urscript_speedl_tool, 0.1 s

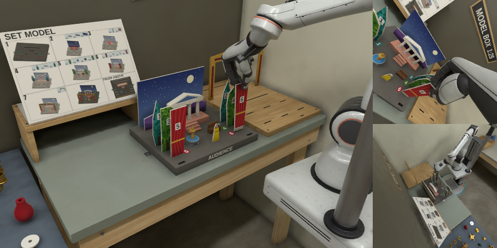R 198 412 1054, 27 93 25, -62 -3 78, 0, tips 21 54 176, 33 76 178, 9 76 178, -15 61 79, -31 59 72. Base. Camera 1436, 0 48 88, 100 -1 0

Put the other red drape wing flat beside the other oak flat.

speedl(in_tool([0.000, 0.000, 0.000, 0.00, 0.00, 0.00]), a=5)
rq_move(255)
set_thumb([0.009, 0.001, 0.001])
set_index([0.000, 0.000, 0.000])
set_middle([0.000, 0.000, 0.000])
set_ring([0.000, 0.000, 0.000])
set_little([0.000, 0.000, 0.000])
set_base([0.000, 0.000, 0.00])
